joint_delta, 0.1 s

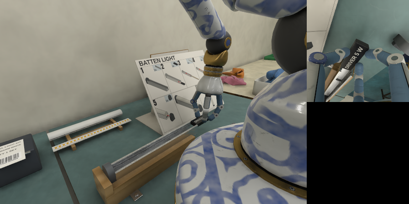R joints 31 50 -57 130 70 52 81, 152 -312 70, 11 11 -99, -77 64 -2, 30, tips 0 -26 146, 18 14 145, -17 13 144. Torso joints 583. Base. Camera 218 228 351, 19 -90 -38, -98 -19 -5

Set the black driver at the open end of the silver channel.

R487522493478463518554485t500508497i498496498m502496498 B500500500
